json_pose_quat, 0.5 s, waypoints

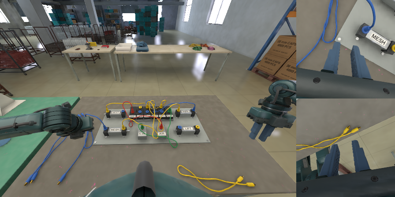R 322 -469 199, -33 11 -94, -30 -95 0, 24. L 396 286 167, 41 13 -90, 30 -95 0, 21. Base. Head -2 39. Camera 115 -2 586, 78 -2 -63, -3 -100 0
{"right": {"position": [0.322, -0.469, 0.199], "rotation": [0.028, -0.973, 0.151, 0.173], "gripper": 0.024}, "left": {"position": [0.396, 0.286, 0.167], "rotation": [0.034, -0.964, -0.147, -0.219], "gripper": 0.021}, "base": [0.000, 0.000, 0.000], "head": [-0.029, 0.682]}

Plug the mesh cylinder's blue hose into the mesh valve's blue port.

{"left": {"position": [0.286, 0.370, 0.150], "rotation": [0.003, -1.000, 0.005, 0.008]}, "head": [-0.028, 0.682]}
